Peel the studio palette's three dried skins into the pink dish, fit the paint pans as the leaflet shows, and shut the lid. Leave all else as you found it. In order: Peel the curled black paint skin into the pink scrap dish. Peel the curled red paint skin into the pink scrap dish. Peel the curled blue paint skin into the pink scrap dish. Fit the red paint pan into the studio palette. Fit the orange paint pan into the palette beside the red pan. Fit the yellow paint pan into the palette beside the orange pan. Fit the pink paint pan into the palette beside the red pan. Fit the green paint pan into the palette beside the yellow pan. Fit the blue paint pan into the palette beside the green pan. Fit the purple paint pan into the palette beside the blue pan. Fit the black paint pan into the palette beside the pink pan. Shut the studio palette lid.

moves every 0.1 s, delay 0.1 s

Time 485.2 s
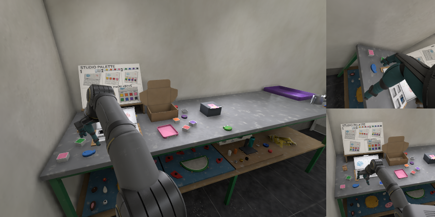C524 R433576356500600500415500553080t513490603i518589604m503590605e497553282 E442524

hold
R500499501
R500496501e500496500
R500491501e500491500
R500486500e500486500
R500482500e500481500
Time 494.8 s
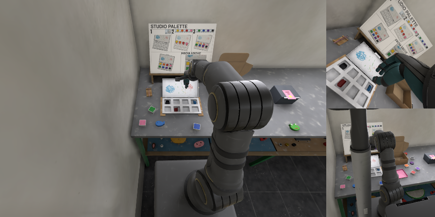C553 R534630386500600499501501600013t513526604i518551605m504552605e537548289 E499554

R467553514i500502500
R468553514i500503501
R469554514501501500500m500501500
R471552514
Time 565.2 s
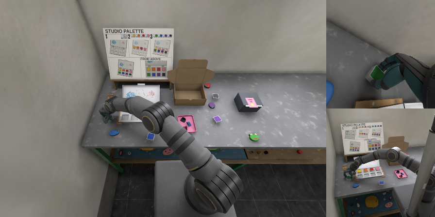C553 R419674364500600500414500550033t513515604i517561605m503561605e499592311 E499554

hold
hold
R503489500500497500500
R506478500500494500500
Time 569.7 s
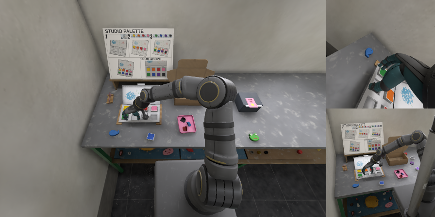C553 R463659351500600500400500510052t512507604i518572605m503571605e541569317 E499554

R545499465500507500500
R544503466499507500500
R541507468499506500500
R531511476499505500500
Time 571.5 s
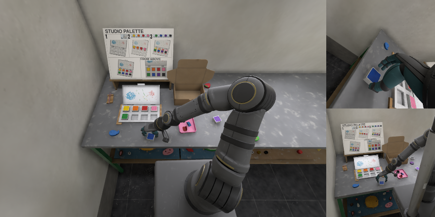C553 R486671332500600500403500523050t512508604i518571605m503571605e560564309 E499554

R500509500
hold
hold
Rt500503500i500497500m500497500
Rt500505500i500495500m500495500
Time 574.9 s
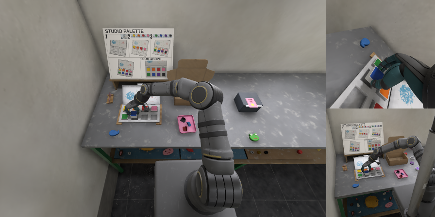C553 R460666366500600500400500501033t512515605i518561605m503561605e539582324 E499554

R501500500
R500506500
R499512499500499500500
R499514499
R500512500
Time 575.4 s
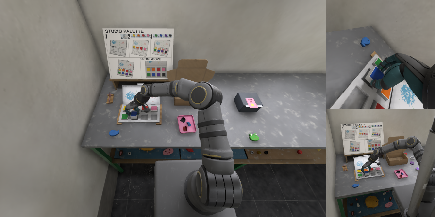C553 R459669366500600500400500500033t512515605i518561605m503561605e538584325 E499554

R501510500
R501509500t502515497i499491498m500495499
R502505500t501505500i500497500m500498500
R504501500t500499500i500501500m500501500
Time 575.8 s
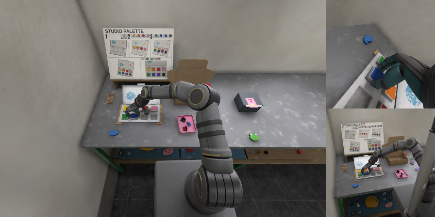C553 R459673366500600500400500500033t512515605i518561605m503561605e538586325 E499554

Rt500499500i500501500m500501500
Rt500498500i500502500m500502500
Rt500498500i500502500m500502500
Rt500496500i500503500m500503500
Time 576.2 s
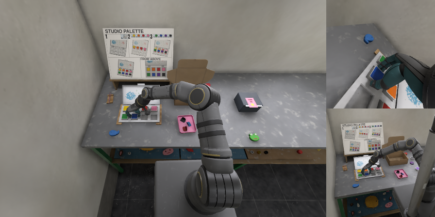C553 R460673366500600501400500500037t513514605i518564606m503564606e538586325 E499554

R501499500t500498500
R501497500
R502487500499501501500
R507476499500504501500t500499500i500502500m500502500
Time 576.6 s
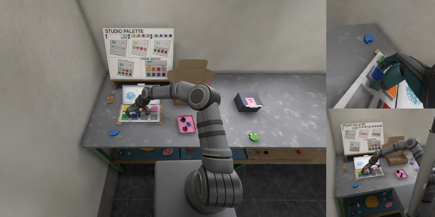C553 R460673366500600500400500500043t513511605i518566606m503566606e538586325 E499554

R525473499500509500500t500496500i500505500m500505500
R544477498500514500500
R558485498499517500500
R563491498499518500500
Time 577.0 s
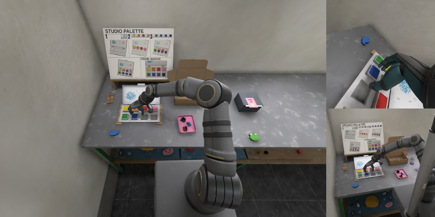C553 R468665365500600501401499511049t513508605i518570606m503570606e545577321 E499554

R565496498500517500500
R565498498500517500500
R565498498500518500500
R565498498499518499500
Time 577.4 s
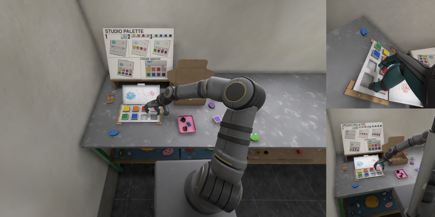C553 R495662364499600501407499536051t512507605i518571606m503571606e564567309 E499554

R565499498499518499500
R564499499499517500500
R564499499500518500500
R564500498500518500500
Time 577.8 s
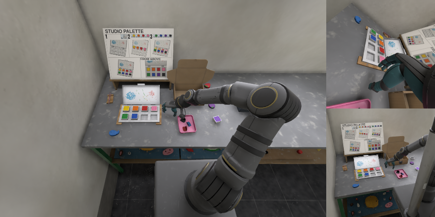C553 R516662363499600500416499554051t512507605i518571606m503571606e572564301 E499554

R564500498500518499500
R565500499500518499500
R565500498499518500500
R565500498499518500500
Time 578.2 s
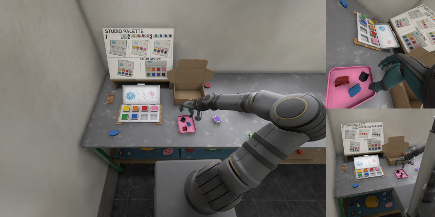C553 R541662362500600501431499573051t512507605i518571606m503571606e581563290 E499554

R564501498500518500500
R564501499500517499500
R563502499500517499500
R561502499500517500500
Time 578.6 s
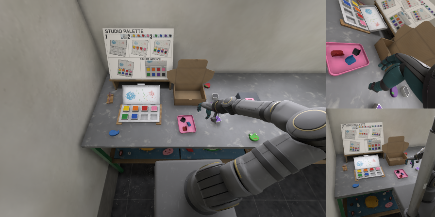C553 R565662361499600500450499587051t512507605i518571606m503571606e586563281 E499554

R551504499500515500500
R538504499500511499500
R521503499500506499500
hold
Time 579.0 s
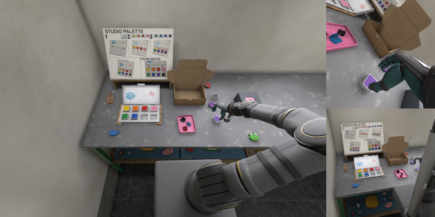C553 R585663360500600500468500595051t512507605i518571606m503571606e589566277 E499554

hold
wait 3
R499500501
hold
R499500501
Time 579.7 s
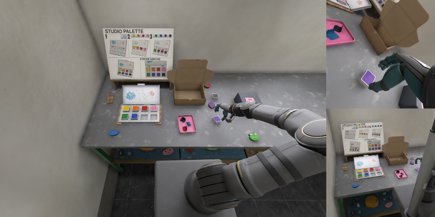C553 R587664360500600501470500595051t512507605i518571606m503571606e589566277 E499554

R499500501
hold
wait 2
R500508500t500502500m500499500
R500516499t500506499i500497499m500497499
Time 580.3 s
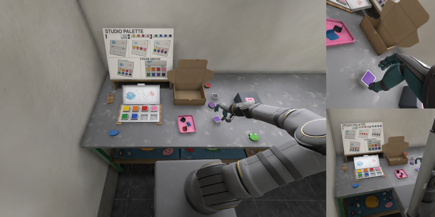C553 R587664360500600501470500595051t512507605i518571606m503571606e589566277 E499554

R500520499t500501500i499500500m500499500
R500519500t500499500
R500518500499500500500i500501500m500501500
R500515500
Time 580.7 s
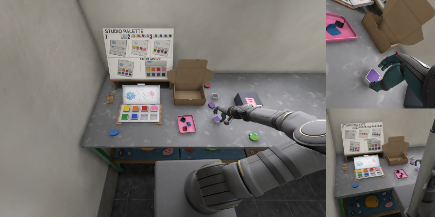C553 R587670360500600500470500595048t512510605i517571606m503570606e592570279 E499554

R500509500
R500504500
hold
Rt500502500i500497500m500497500
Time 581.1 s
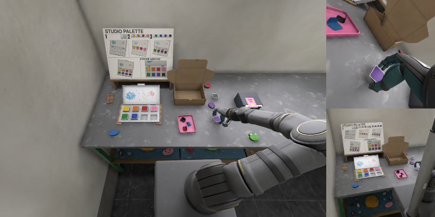C553 R587674359500600500470500595049t512508605i518570605m503570605e594572280 E499554

Rt500505500i500495500m500495500
Ri500495500
Rt500505500i500495500m500495500
Rt500504500i500495500m500495500
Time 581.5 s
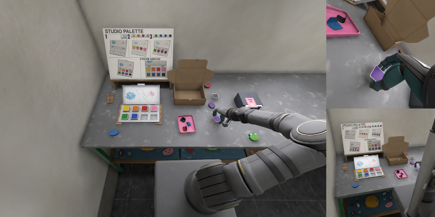C553 R587674359500600500470500595042t512512605i518566605m503567605e594572280 E499554

Rt500504500i500495500m500495500
Rt500501500i500495500m500495500
Rt500504499i500498499m500499499
Rt501511498i500495499m500498499
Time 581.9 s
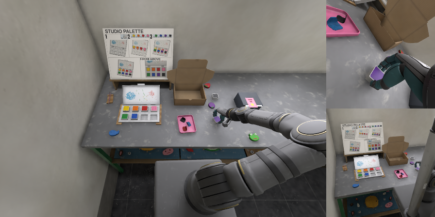C553 R587674359500600500470500595036t512513605i518562605m503562606e594572280 E499554

Rt501519496i500492498m500496498
Rt501519496i499490498
Ri499488497m501493498
hold
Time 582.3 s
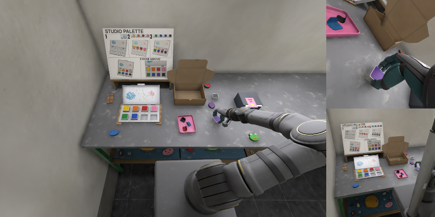C553 R587674359500600500470500595033t513516604i518562605m503562605e594572280 E499554

hold
R496489502i500489498
R491478504500501500500
R477470508500503500500
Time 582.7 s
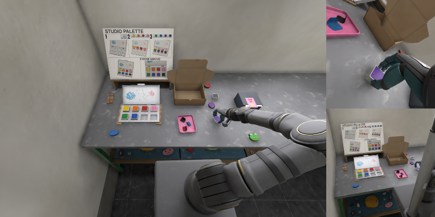C553 R586672360500600500470500595033t512516604i518562605m504562605e592569280 E499554

R463469512500504500500
R452470515500504500500
R448473515500504500500
R447475514500505500500
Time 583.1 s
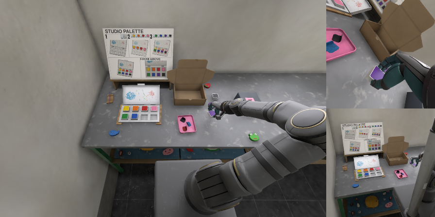C553 R572661364500600500474500597033t512516604i518561605m504562605e579558284 E499554

R446478513500505500500
R444481512500504500500
R443485510500504500500
R445489508500504500500
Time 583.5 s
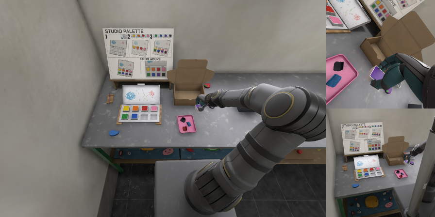C553 R554654369500600500480500598033t512516604i518561605m504562605e565552288 E499554

R447492506500504500500
R448496504500504500500
R449498502500503500500
R450501501500503500500t502518496m500493499
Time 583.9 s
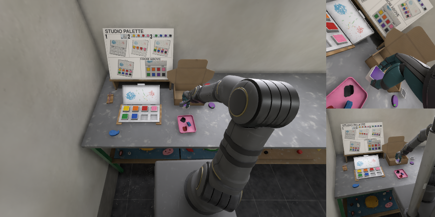C553 R531651372500600500486500599033t512516604i518561605m504562605e542548291 E499554

R450504499500503500500
R448507497501504500500
R446510495501504500500
R444512494501504499500
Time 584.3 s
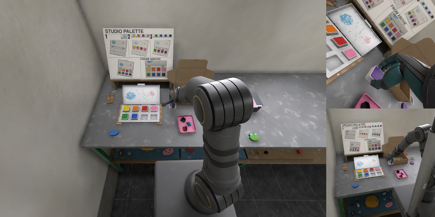C553 R512652371499600500491500600033t513516604i518562605m504562606e523551290 E499554

R443514493500504499500e444521486
R442516491501504500500
R444519490501504500500
R447521490500504500500
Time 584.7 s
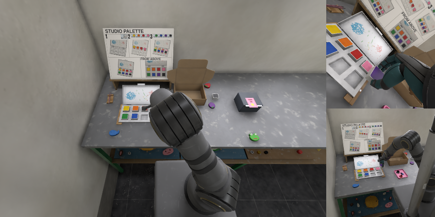C553 R494657369500600500496500600033t513516604i518562605m504562606e507557287 E499554

R457519492500503500500
R470517494500503500500
R485510496
hold
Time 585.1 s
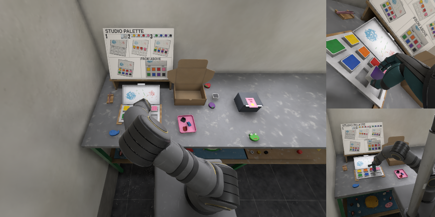C553 R477665366501600500500500600033t513516604i518561605m504562606e493568281 E499554

R500500500
R501500501
hold
R501501500
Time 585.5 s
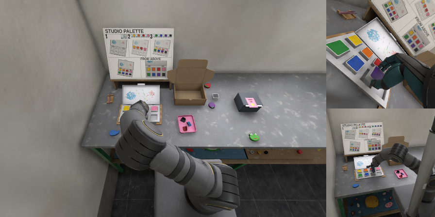C553 R475666366500600500501500600033t513516604i518561605m504562606e491570280 E499554

R500506501500499501500
R500512501
R500514502
R500513501
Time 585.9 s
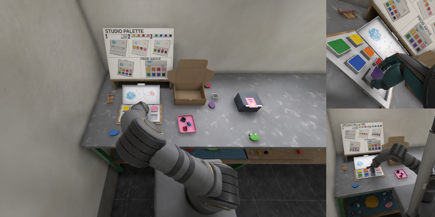C553 R474669366500600500500500600033t513516604i518562605m504562606e491570282 E499554

R500511500
R500510500t502514497i500491498m500495498
R501505500t501506499i500497499m500498499
R501500499t500499500i500501500m500501500
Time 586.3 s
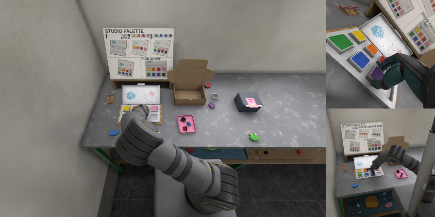C553 R474673366500600500500500600033t513516604i518562605m504562605e490573283 E499554

Ri500501500
Rt500498500i500502500m500502500
Rt500498500i500502500m500503500
Rt500497500i500503500m500503500
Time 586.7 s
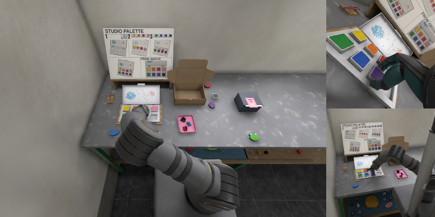C553 R474673366500600500500500600038t513513604i518564605m504564606e489573283 E499554

Rt500498500m500503500
Rt500499500
Rm500501500
R502500500t500501500
hold
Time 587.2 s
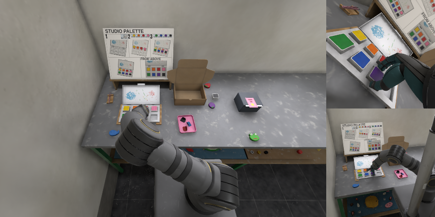C553 R474673366500600500500500600043t513511604i518566605m503567606e489573283 E499554

R502499500
hold
hold
hold
R503489501
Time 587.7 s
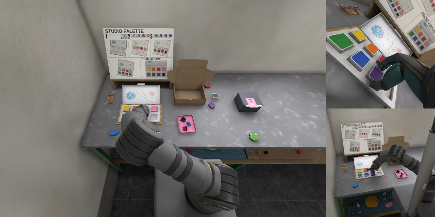C553 R475673366500600500500500600042t513512604i518566605m503567606e490573283 E499554

R508478503t500497500i500503500m500502500
R523470507t500495500i500505500m500505500
R538469512
R550471516500501500500
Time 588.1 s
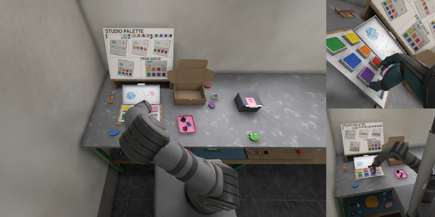C553 R480665367500600500500500600048t513509604i518570605m503570606e493568283 E499554

R554474517
R555477517500501499500
R556478518500501500500
R557480519500501500500
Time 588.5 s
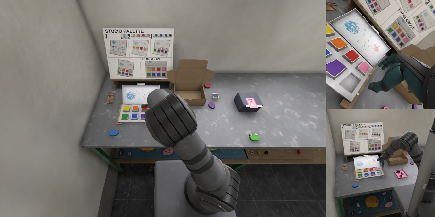C553 R500655373500600500501500600051t513508604i518571605m503572605e507558288 E499554

R558483520
R558486520500501500500
R558488520500502500500
R559490520
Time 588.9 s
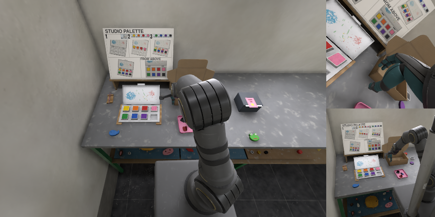C553 R521649380500600500503500600051t513508604i518571605m503572605e523552293 E499554

R559493521
R560496521500501500500
R561500521500502500500
R560503521
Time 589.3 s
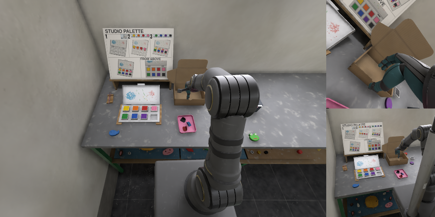C553 R543647388500600500504500600051t513508604i518571605m503572605e538552298 E499554

R560506521
R559509521500501500500
R558513521500502500500
R556517521
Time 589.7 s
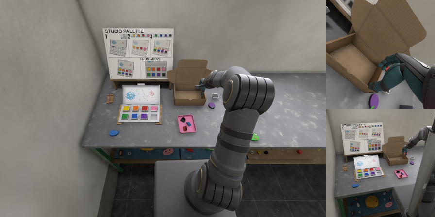C553 R565649395500600500506500600051t513507604i518571605m503572605e552558305 E499554

R555520521
R554522521501501500500
R551524520
R540523515501501500500
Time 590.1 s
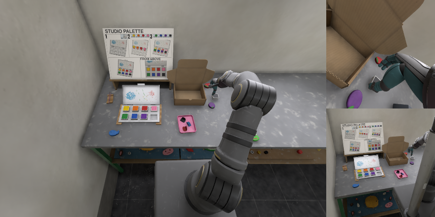C553 R586657403500600500507500600051t513507604i518571605m503572605e564570311 E499554

R527519510500501500500
R514511506
hold
hold
